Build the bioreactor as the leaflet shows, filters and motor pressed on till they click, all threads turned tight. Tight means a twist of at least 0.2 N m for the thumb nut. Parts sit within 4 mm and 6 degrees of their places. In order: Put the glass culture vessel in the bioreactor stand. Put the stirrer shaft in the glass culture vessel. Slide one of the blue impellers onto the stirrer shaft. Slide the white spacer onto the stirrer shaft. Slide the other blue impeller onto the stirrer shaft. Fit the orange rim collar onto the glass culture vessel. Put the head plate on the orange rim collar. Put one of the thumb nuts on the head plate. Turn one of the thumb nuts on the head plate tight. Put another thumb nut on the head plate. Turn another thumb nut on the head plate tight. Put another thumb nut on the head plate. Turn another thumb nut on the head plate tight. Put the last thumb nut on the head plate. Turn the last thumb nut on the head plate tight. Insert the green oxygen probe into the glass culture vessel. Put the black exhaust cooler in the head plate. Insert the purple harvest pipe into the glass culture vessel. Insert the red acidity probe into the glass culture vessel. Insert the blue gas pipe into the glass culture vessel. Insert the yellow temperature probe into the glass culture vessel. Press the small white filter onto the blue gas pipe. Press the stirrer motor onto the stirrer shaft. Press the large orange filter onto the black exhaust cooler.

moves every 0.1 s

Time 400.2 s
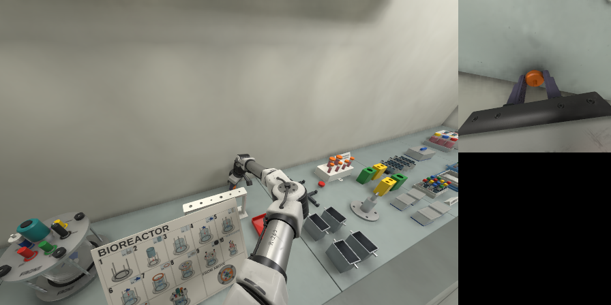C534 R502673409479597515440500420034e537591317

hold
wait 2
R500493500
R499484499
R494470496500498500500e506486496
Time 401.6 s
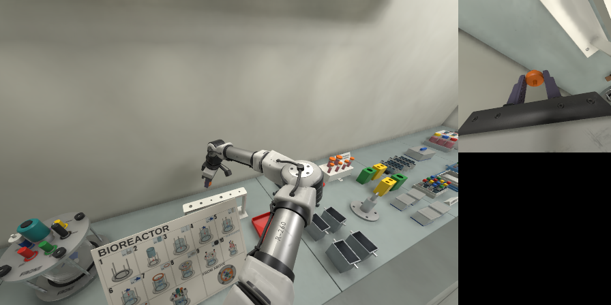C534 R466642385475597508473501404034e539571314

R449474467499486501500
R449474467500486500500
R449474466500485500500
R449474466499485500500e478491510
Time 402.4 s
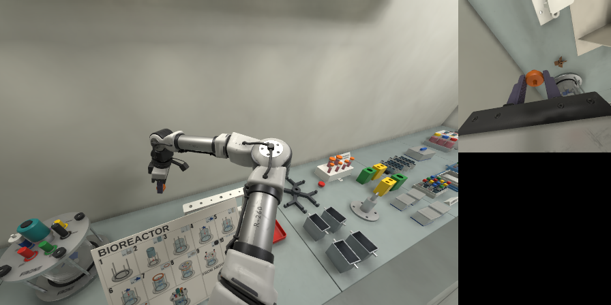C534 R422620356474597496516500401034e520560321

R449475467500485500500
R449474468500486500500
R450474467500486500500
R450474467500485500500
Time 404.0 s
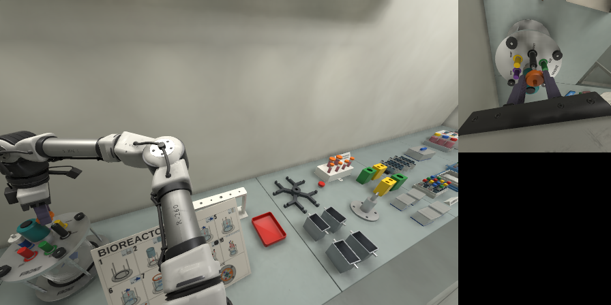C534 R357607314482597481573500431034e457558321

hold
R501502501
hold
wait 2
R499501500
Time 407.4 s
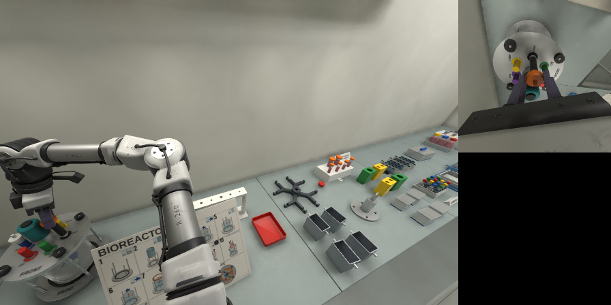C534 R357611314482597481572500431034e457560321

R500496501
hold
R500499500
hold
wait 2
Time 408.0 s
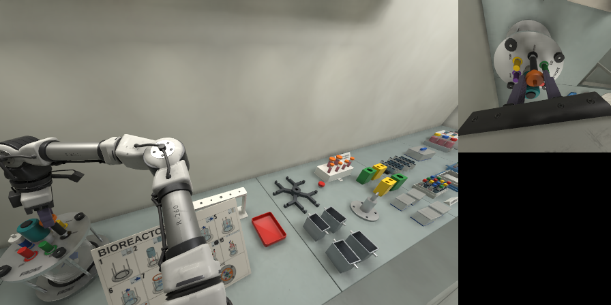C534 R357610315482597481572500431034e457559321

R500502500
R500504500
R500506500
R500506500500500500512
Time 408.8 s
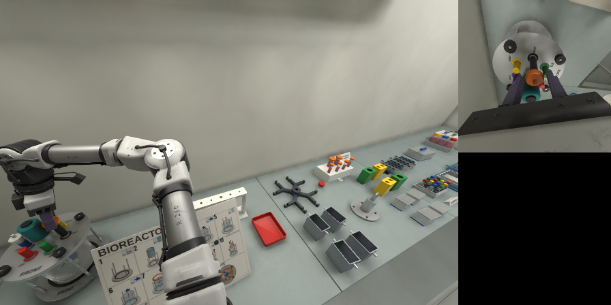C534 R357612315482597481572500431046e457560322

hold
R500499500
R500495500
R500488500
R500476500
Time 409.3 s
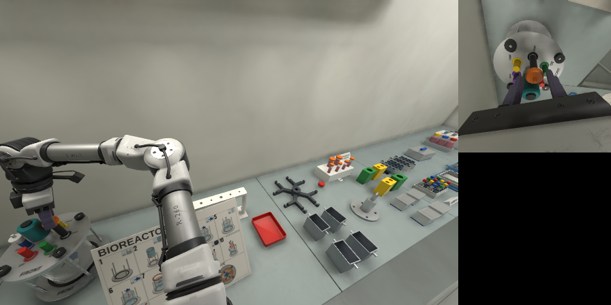C534 R357610314482597481572500431046e457559321

R501465499500500500540
R503458493500500500540
R505458485500500500540e501486495
R510466473500500500540e505492499
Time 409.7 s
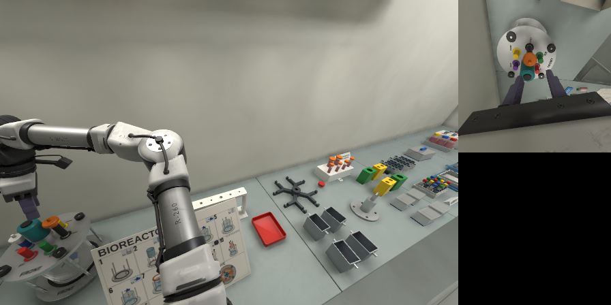C534 R358593311482597481572500431046e457552319

R514477463500500500540e510492501
R515485461500500500540
R514490464500500500535e508496501
R510494474e503503503
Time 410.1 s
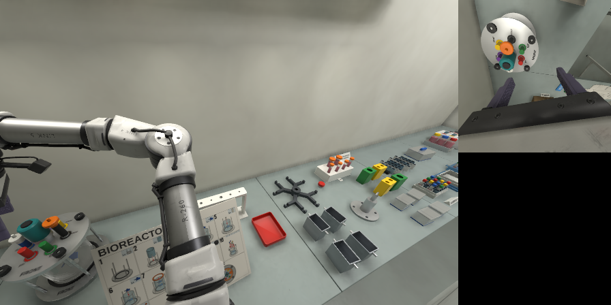C534 R364586296482597482572501431092e462549319

R506497484e500506503
R503499493
R501500497
hold
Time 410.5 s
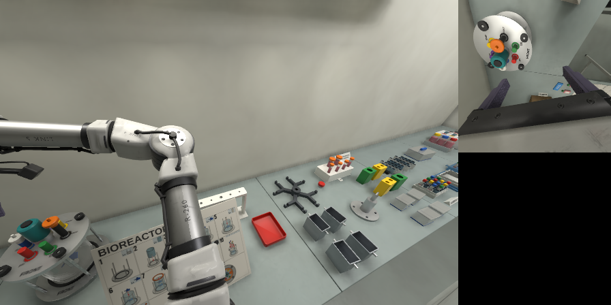C534 R366585291482597482572500431110e462551320

hold
hold
hold
hold
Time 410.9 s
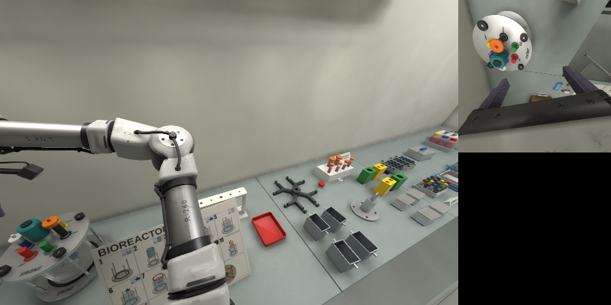C534 R366585291482597481572500431110e462551320

hold
hold
hold
hold
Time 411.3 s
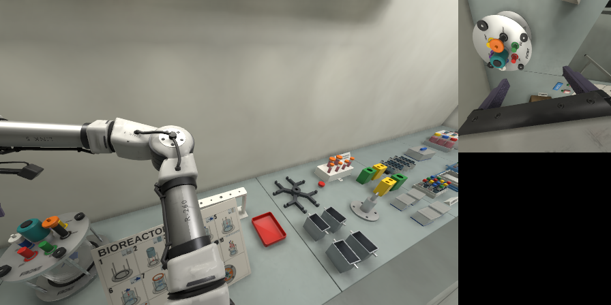C534 R366585291482597481572500431110e462551320

done
